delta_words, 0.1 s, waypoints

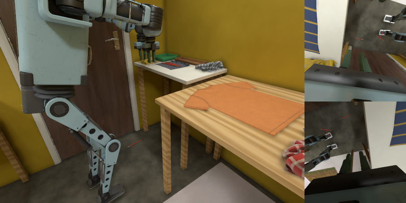R -19 238 1128, 0 100 0, 85 0 53, 24. L -86 239 1245, -1 100 -1, -85 -1 -53, 24. Base. Camera 1127, -3 44 90, 100 6 0

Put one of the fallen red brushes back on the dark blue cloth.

R right 0 tipaway 0 L right 1 down 1 near 1 B500475500
